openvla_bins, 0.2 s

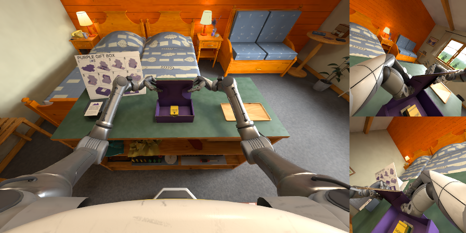R 81 -176 719, -90 41 18, -26 -81 53, 8, tips 15 27 134, 24 51 134, 6 50 135, -12 50 131. L -80 -177 719, 90 41 18, -26 80 -54, 3, tips 15 -29 134, 24 -48 134, 7 -48 134, -11 -51 132. Base. Head 0 52. Camera 632, 0 -61 -79

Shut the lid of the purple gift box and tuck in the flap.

128 137 122 157 128 128 0 128 132 126 128 125 127 128 127 127 128 128 128 128 138 123 156 128 128 1 128 125 127 128 129 127 128 128 128 128 128 128 128 128 128 128 128
